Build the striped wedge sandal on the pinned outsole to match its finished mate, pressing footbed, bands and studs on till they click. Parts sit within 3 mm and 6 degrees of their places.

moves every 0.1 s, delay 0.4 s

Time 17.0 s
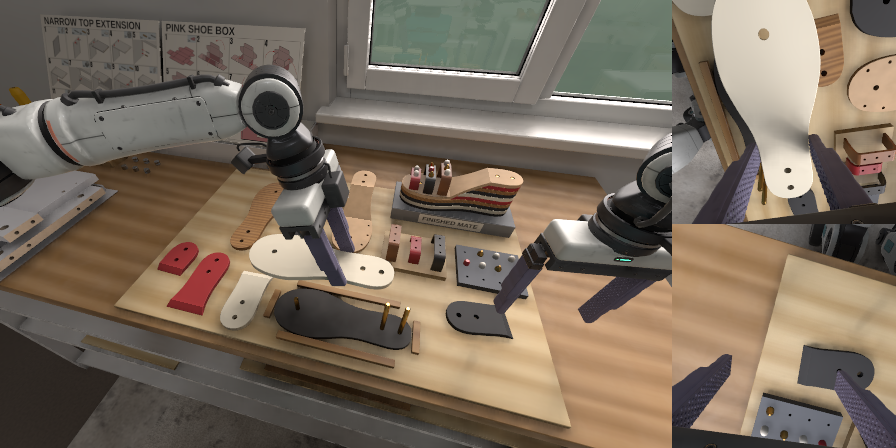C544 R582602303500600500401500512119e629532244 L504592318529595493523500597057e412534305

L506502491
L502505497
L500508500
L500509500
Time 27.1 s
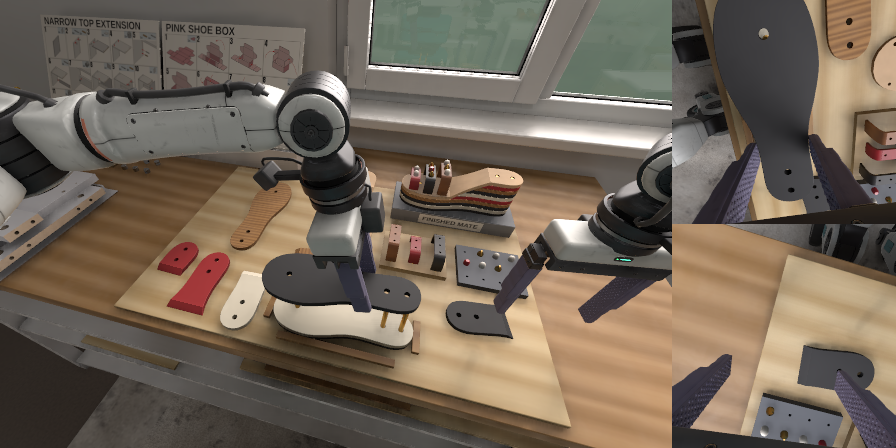C544 R582602303500600500401500512119e629533244 L512591305524597495522500598057e421533308

hold
L501502500
L501505500501501500500
L501507500
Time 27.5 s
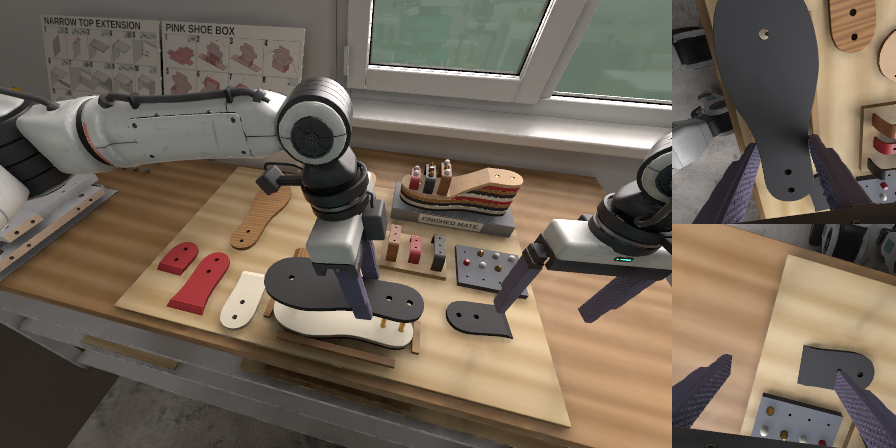C544 R582602303500600500401500512119e629533244 L513592304524597494524500597057e422533308

L500509500500500500500
L500514500
L500519500
L500522500
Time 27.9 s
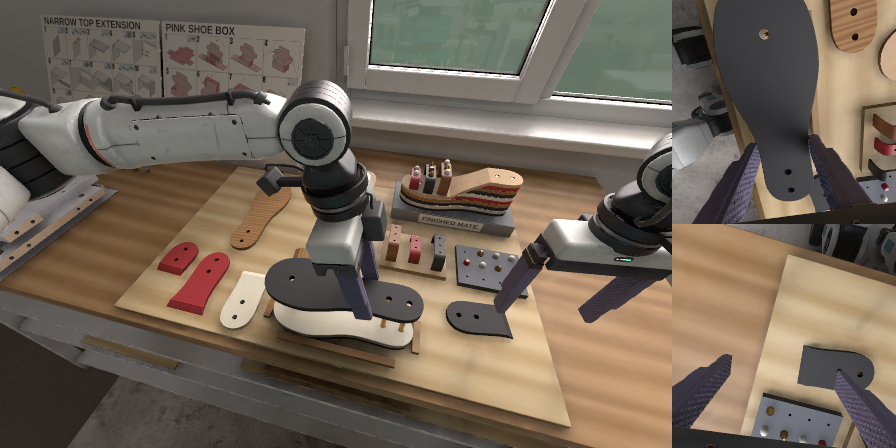C544 R582602303500600500401500512119e629533244 L513592304524597494524500597057e422534308

L500521500e500506500
Re500498501 L500516500e498505500
L500511500e500505500
Re500496500 L500511500
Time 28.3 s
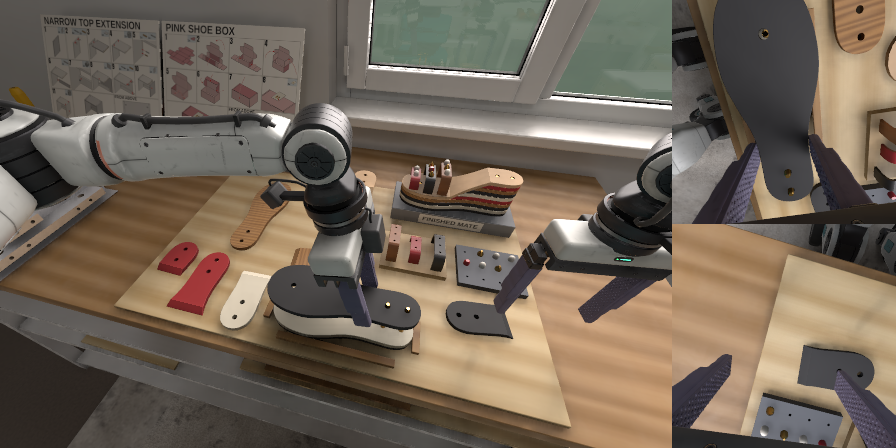C544 R582602303500600500401500512119e629533244 L513599304524597494525500597057e422537308

L500513500
L500511500
L499510500
L500505500
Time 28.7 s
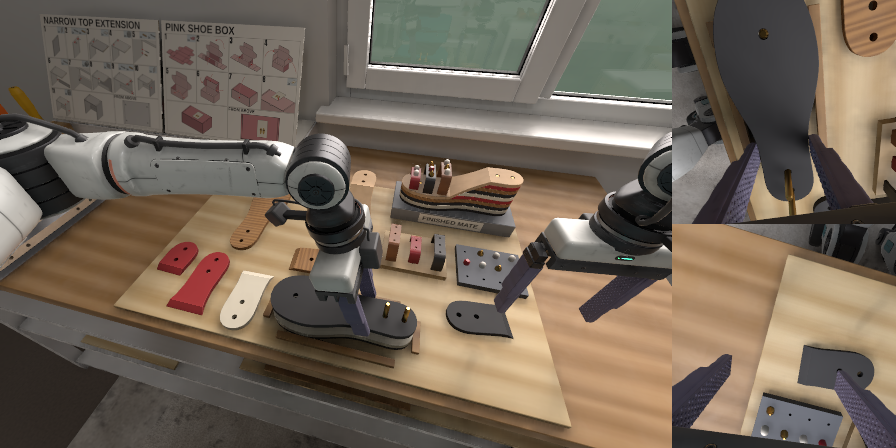C545 R582602303500600500401500512119e629533244 L513605304524597494525500597057e422539308

hold
hold
hold
hold
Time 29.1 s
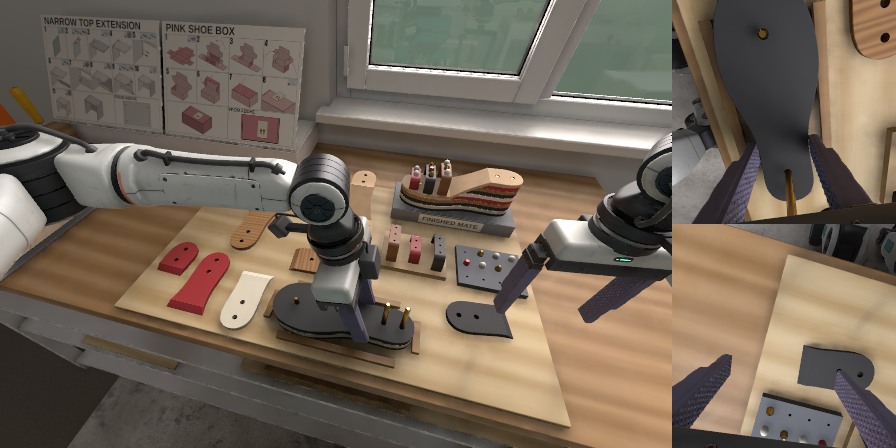C545 R582602303500600500401500512119e629532244 L513611304524597494525500597057e422542308

L499501500500500500510
L499501500500500500508
hold
hold
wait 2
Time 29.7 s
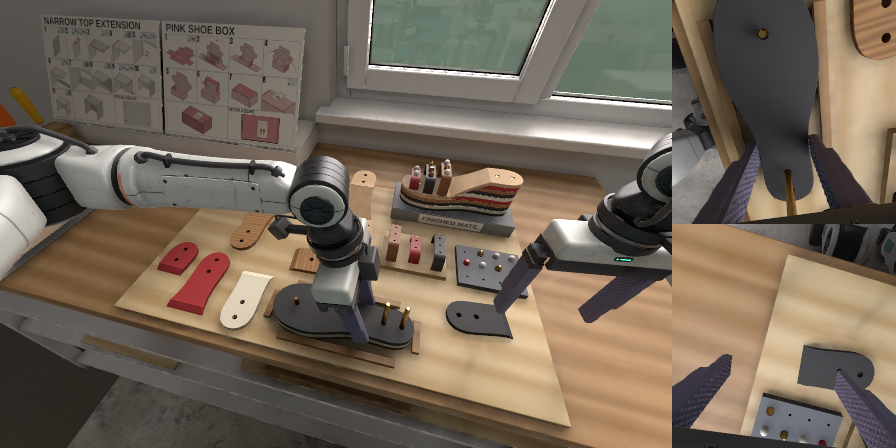C544 R582602303500600500401500512119e629532244 L513611304524597494524500597057e421542308

L501496500
L501491500
L496488505499497501500
L487489514498491502500
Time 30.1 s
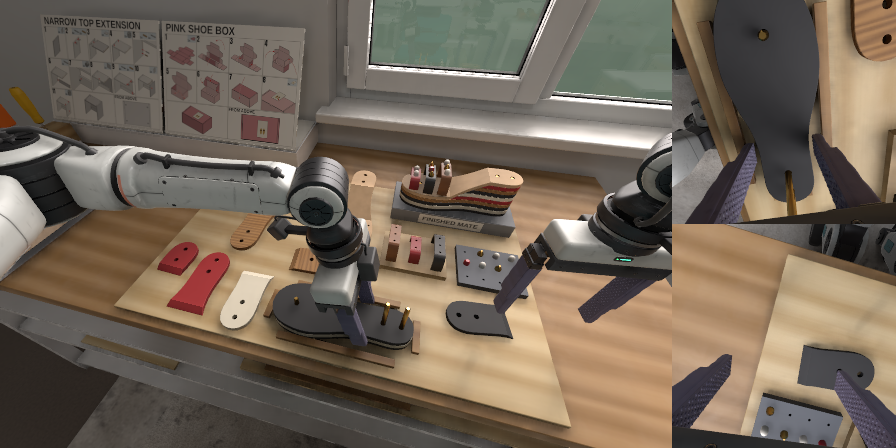C544 R582602303500600500401500512119e629532244 L513611304524597494524500597065e421542308

L480491522497485503500
L476494525497483504500
L476497524497483504500
L476498525497483504500
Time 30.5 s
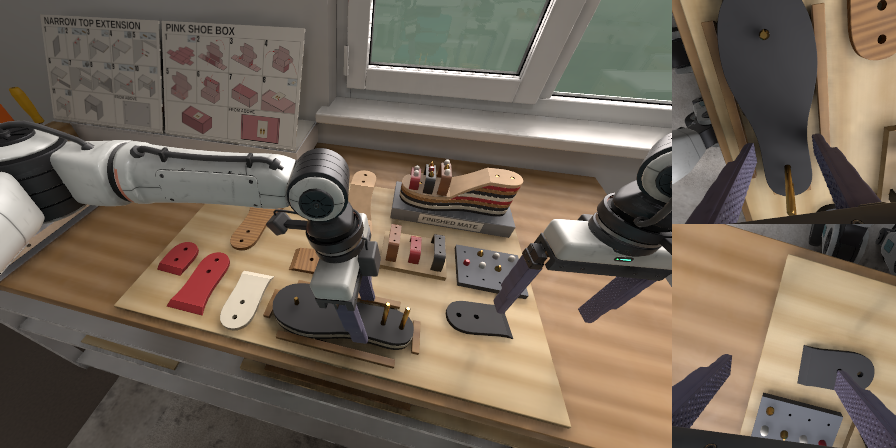C544 R582602303500600500401500512119e629532244 L512608305524597494523500597065e421540308

L476498525497482504500
L476499525498482504500
L476499526498482504500
L476499526498483504500
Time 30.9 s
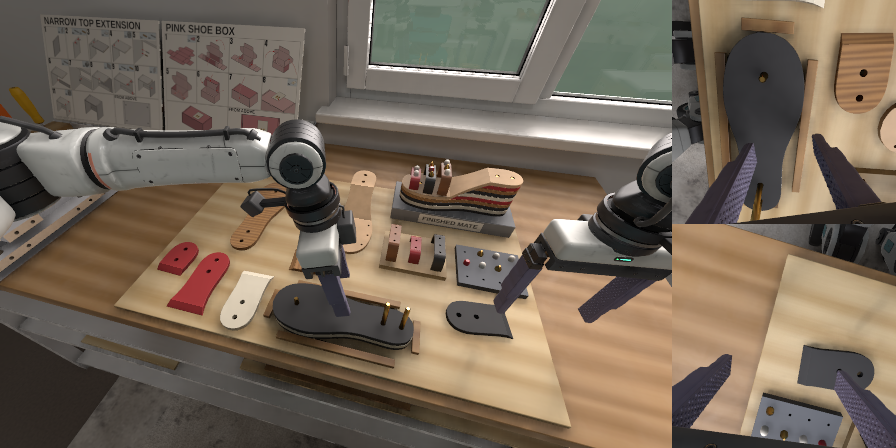C544 R582602303500600500401500512119e629532244 L503606315520598495499505600065e415539306

L477499525499483504500
L477499523499483504500
L477499523499484503500
L477500523499484503500e495495498
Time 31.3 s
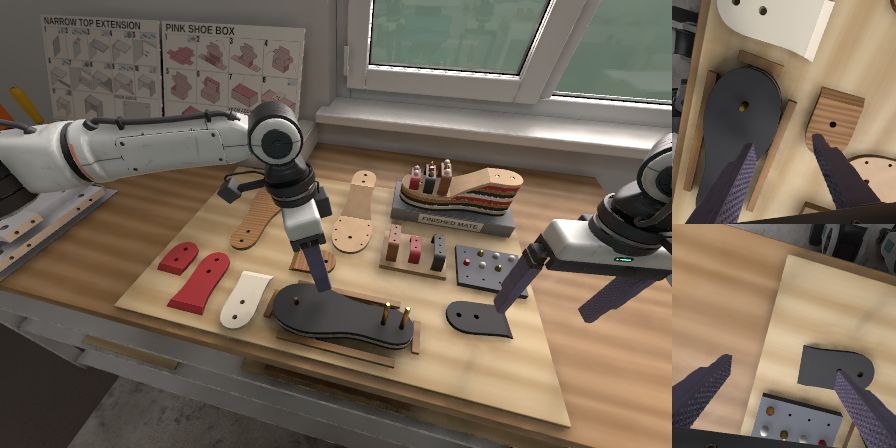C544 R582602303500600500401500512119e629532244 L494605324517599496475508597065e410538304

L477500524499483503503
L477499525499482504500
L476499525500482504500
L476500525500482503500
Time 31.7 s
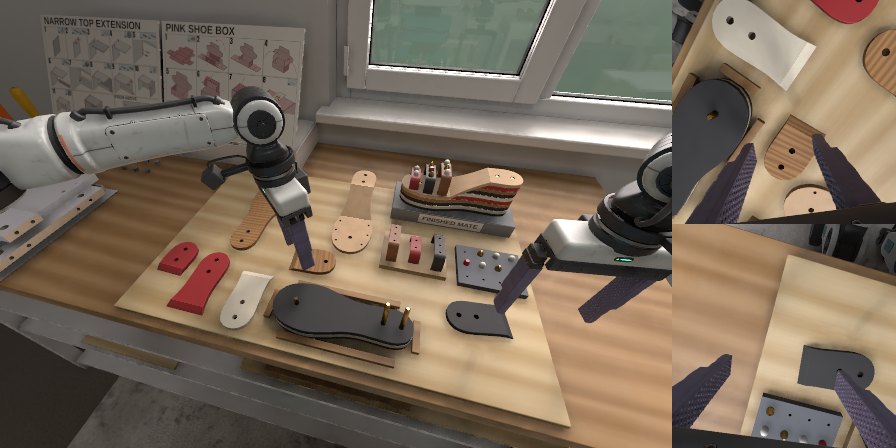C544 R582602303500600500401500512119e629532244 L482604336512599497448509585065e408537303

L476500525500482503500
L477500525500483503500
L477500525500483504500
L476500525501482504500
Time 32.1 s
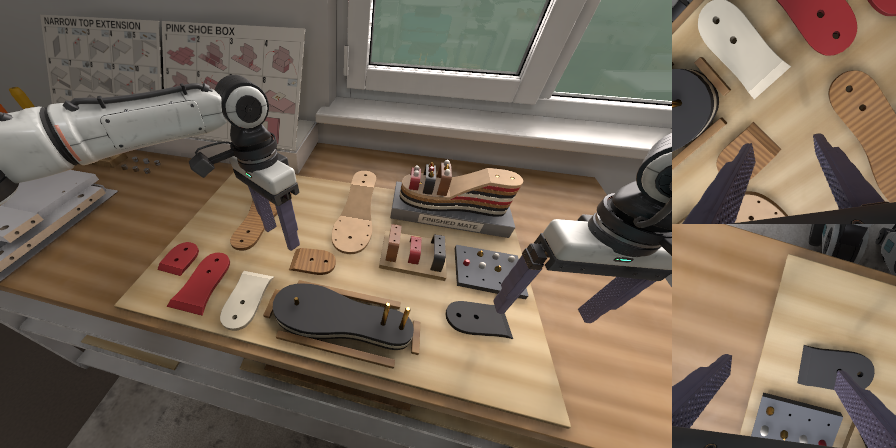C544 R582602303500600500401500512119e629532244 L473604345508600497430508571068e407536303

Re500501500 L478500524501483503500e505496502
L480501520501486502500
L487502514501490502500
L494501506
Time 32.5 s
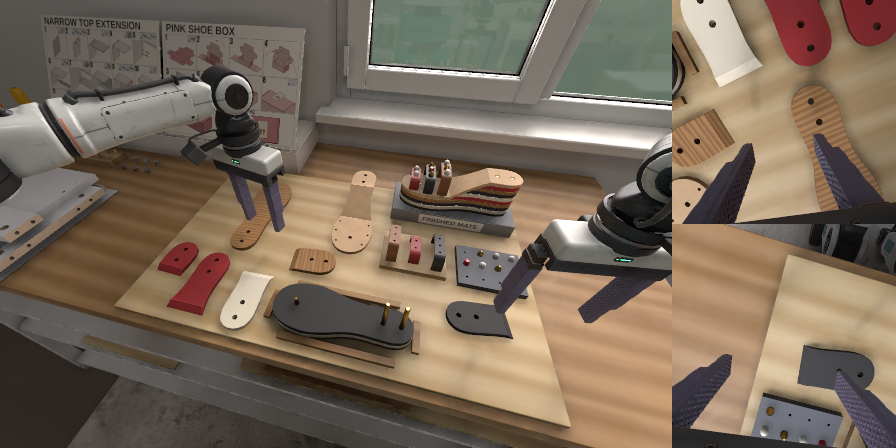C544 R582602303500600500401500512119e629532244 L461604358504600498412504547068e408536303

L499500501
hold
hold
L500507500
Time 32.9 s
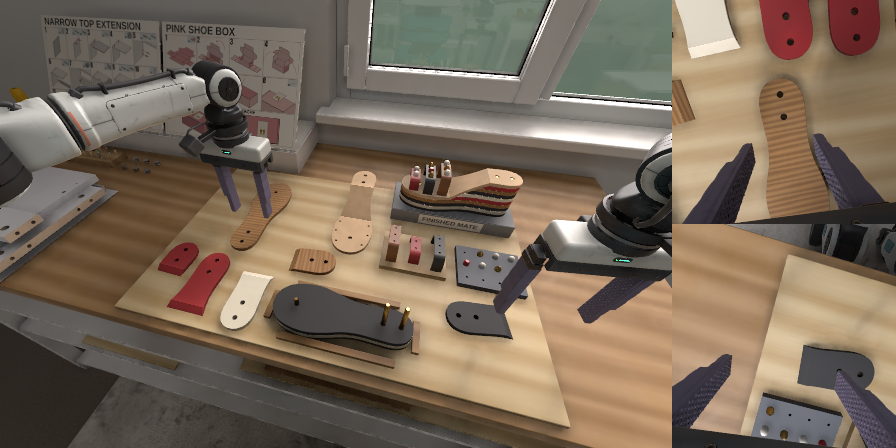C544 R582602303500600500401500512119e629533244 L453605366500600500404500527068e410535304

L500514500
L499519500
L499519500
L500518500
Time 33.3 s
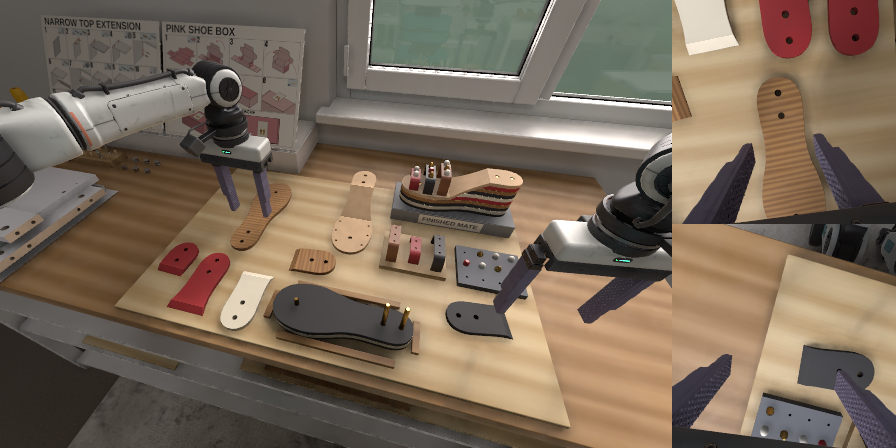C544 R582602303500600500401500512119e629533244 L453605366500600500403500526068e410535304

L500515500
L500509500
hold
hold
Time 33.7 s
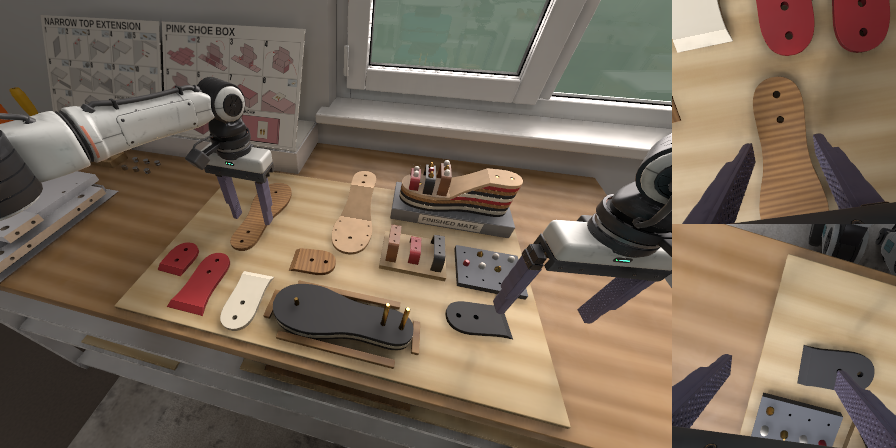C544 R582602303500600500401500512119e629533244 L453612366500600500403500526068e411538304

L500499500500500500460
L500500501500500500460
L500500501500500500460
L500500500500500500460
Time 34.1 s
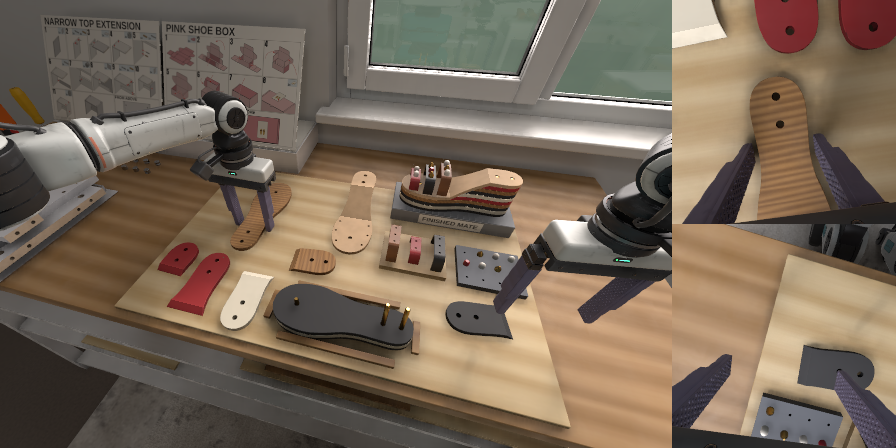C544 R582602303500600500401500512119e629533244 L453616366500600500403500526068e411540304

L500499500500500500490
L500494500500500500490
L501488498500499500490
L509485491500494500500
L517484483500488500500e496490499
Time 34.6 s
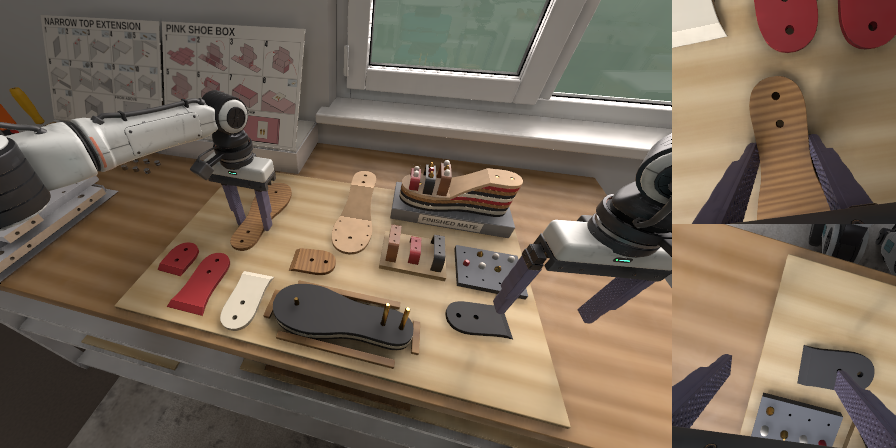C544 R582602303500600500401500512119e629533244 L453616367500600500403500526057e411540305

L522485477500484500500e495489499
L523487475499482499500
L524489475499481499500
L524490475500481500500
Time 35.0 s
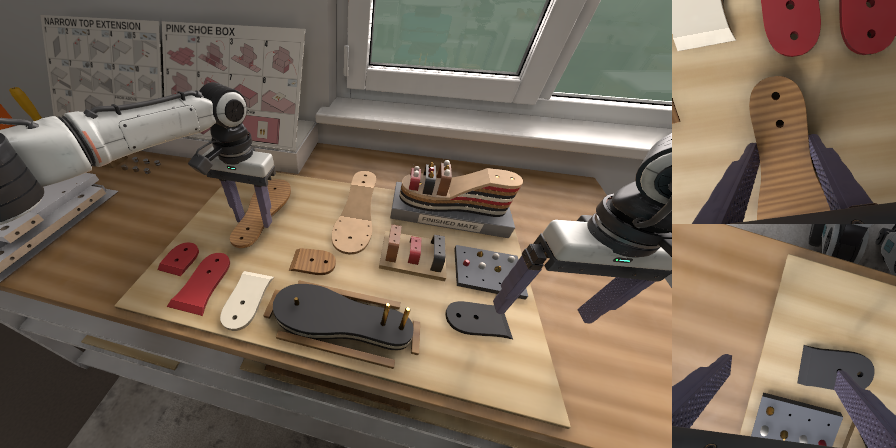C544 R582602303500600500401500512119e629533244 L454612365500600500403500522057e410539304

L524490475500482500500
L524490475499482500500
L525490475499482499500
L525490475500482499500e508491503
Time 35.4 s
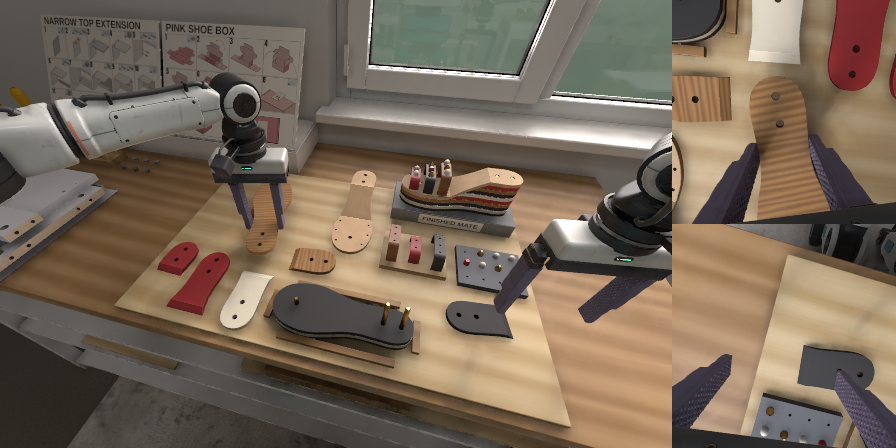C544 R582602303500600500401500512119e629533244 L464606355500600500400500496057e409535304

L524491475500481500500e509490503
L524491475499481500500e511494504
L524491475499482500500
L524491475500482500500
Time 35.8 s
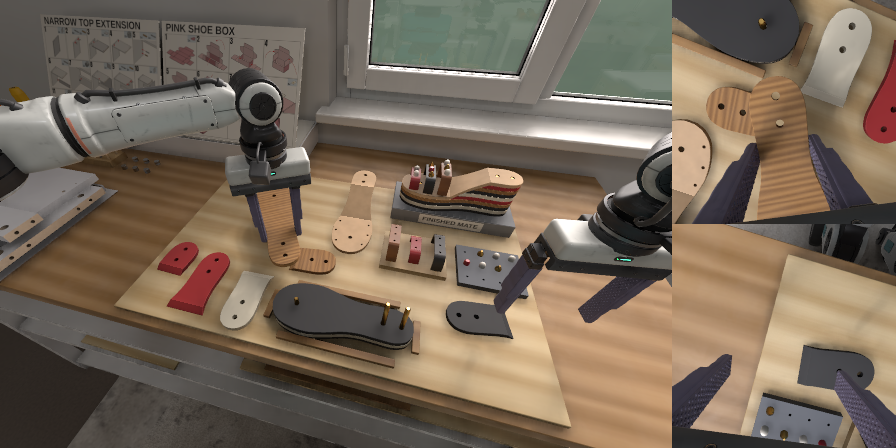C545 R582602303500600500401500512119e629533244 L475602344500600500405500470057e411533304

L524491475500481500500
L524491475500481499500
L524492475500482499500
L524493475500482500500
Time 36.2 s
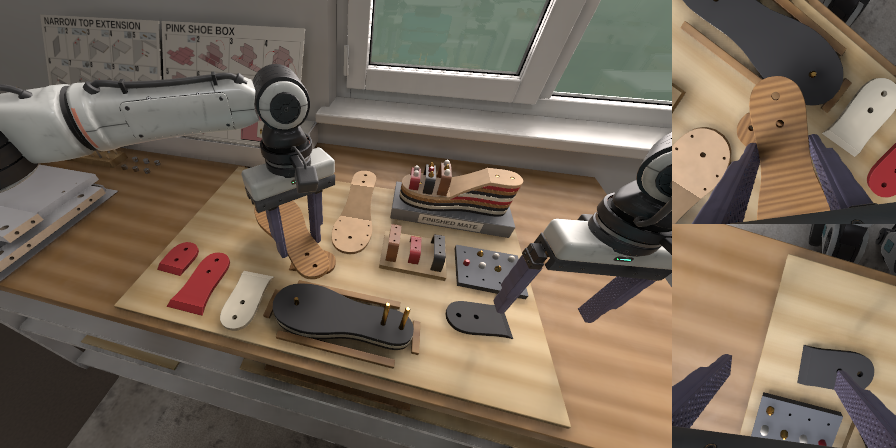C544 R582602303500600500401500512119e629533244 L485598333500600500417500445057e415530306

L524493475499481500500
L524493475499481500500e522492503
L524494475500482500500e522490502
L524497475500482500500
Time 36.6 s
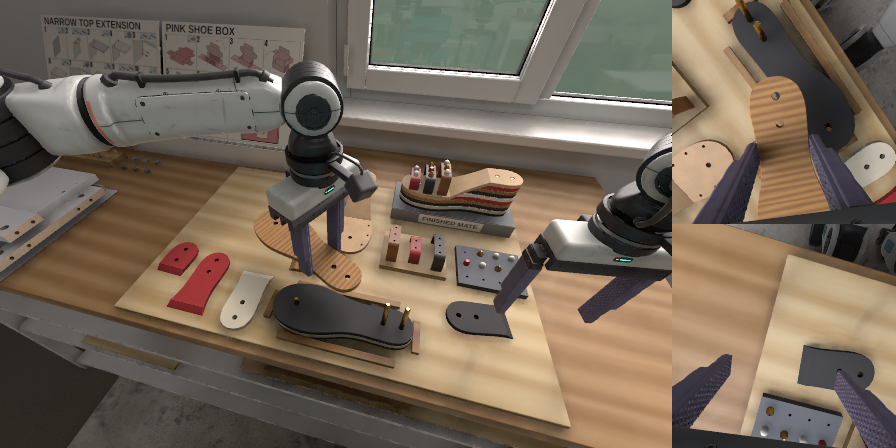C544 R582602303500600500401500512119e629533244 L494595323500600500433500426057e422528308

L521501479500485499500e519490500
L516504484500489499500e517466494
L508504491500493500500e511463492
R500500499500499500500 Le504481495
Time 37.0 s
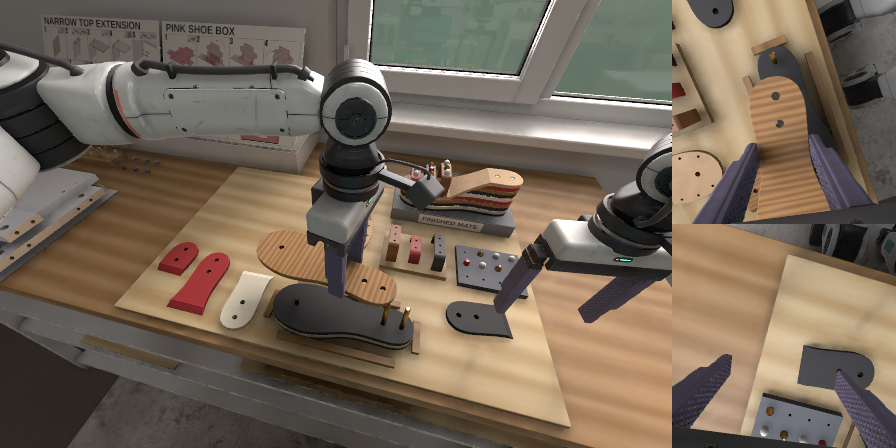C544 R582602303500600500401500512119e629533244 L506591311499600500459500409057e431525309

hold
hold
L500502501
L500505501
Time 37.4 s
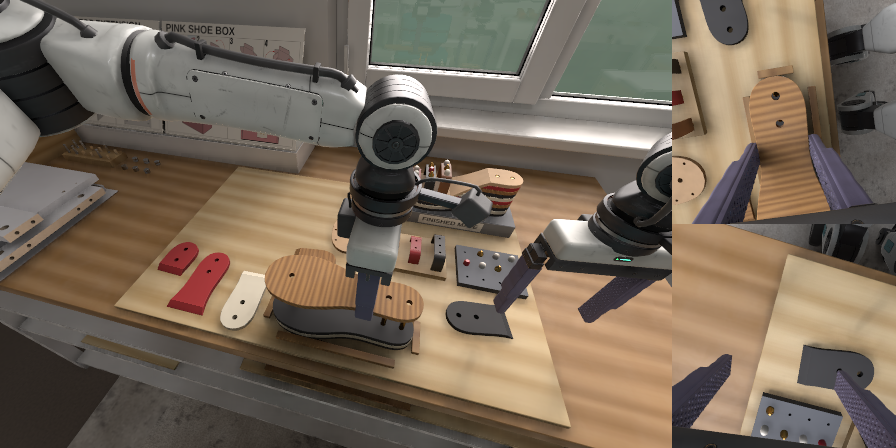C544 R582602303500600500401500512119e629533245 L513592304499600500476500403057e439514308

L500507501
L500509500
L500514500e501500500
L499520500e504497499
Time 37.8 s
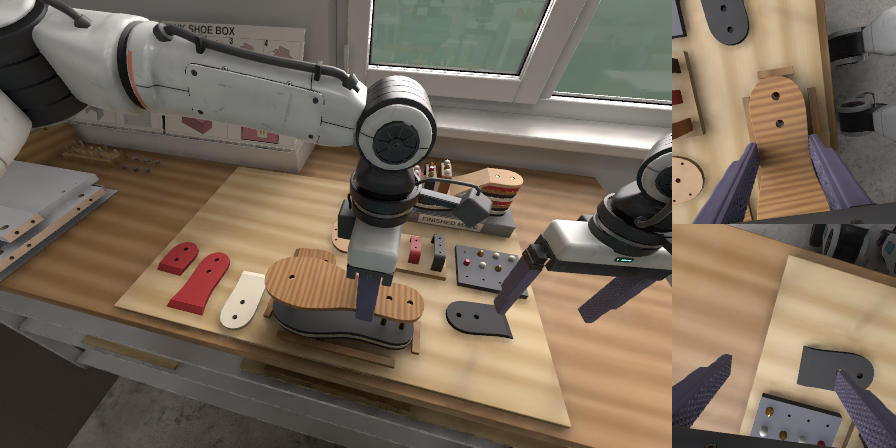C544 R582602303500600500401500511119e629533244 L513592304500600500476500403057e439513307

L500521500e505496499
L500520500e507496499
L500516500e506497499
L499512500e504500500
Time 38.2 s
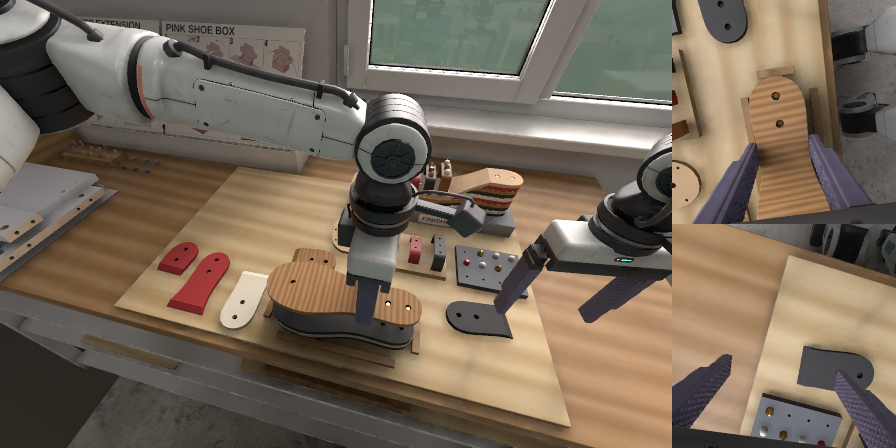C544 R582602303500600500401500511119e629533244 L513596304500600500476500403057e440514308

L499511500e504500500
L500511500e505497499
L500507500500500500500
hold
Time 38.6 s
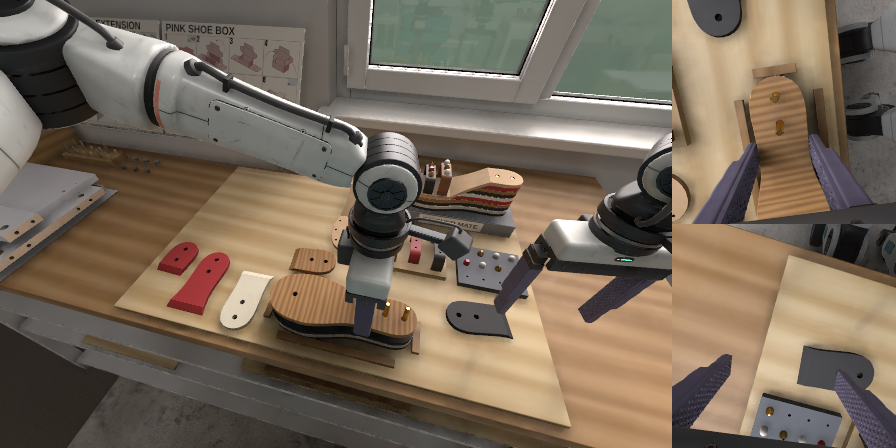C544 R582602303500600500401500511119e629532244 L513606304500600500476500403057e442513307

hold
hold
hold
L499500500500500500510
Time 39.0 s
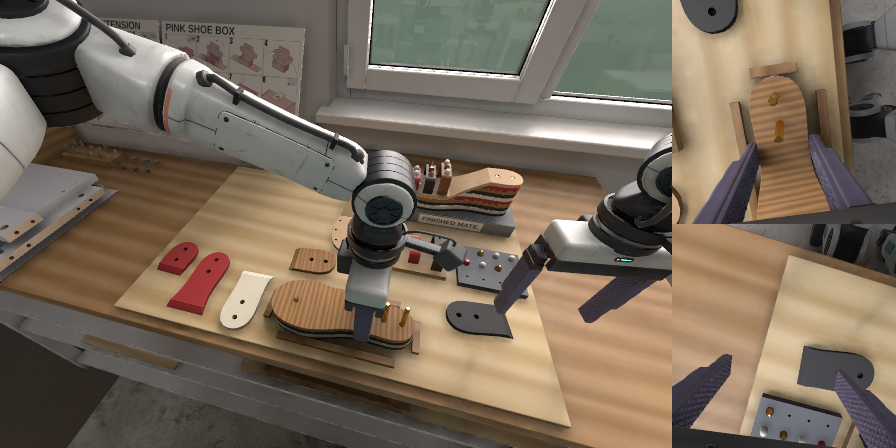C544 R582602303500600500401500511119e629532244 L513610304500600500476500403057e444512307

L499500500500500500508
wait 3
L501500500
L501497500
L501492500
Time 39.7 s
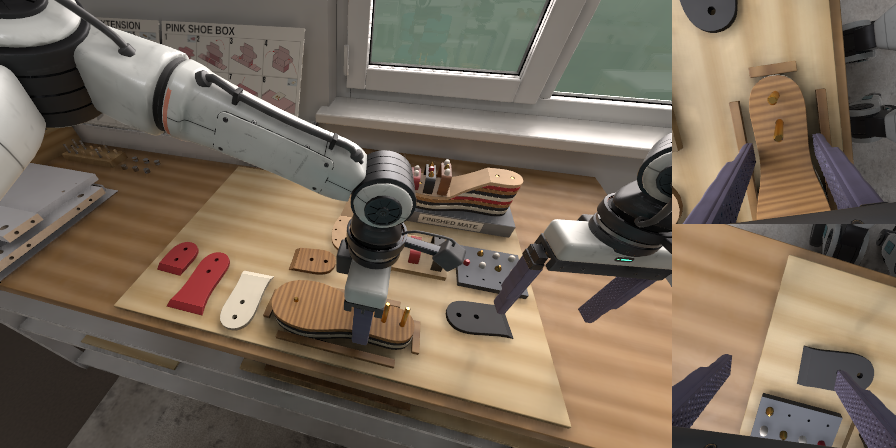C544 R582602303500600500401500511119e629532244 L513610304500600500476500403067e444513307

L494488502500504500500
L483489506500510500500
L475492510500515500500
L471496511500517500500
L470498511500518500500
